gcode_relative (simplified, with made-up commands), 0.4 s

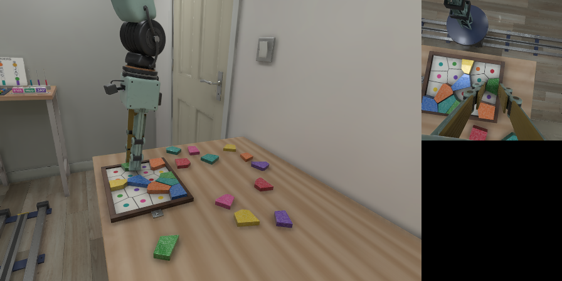R 578 362 39, -12 0 -99, 0 100 0, 41. Camera 470 -276 356, 47 81 -37, 88 -48 7

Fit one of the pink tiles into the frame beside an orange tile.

G91 G1 X0.1 Y0.1 Z5.1 A0.0 B0.0 C0.0 S52.7
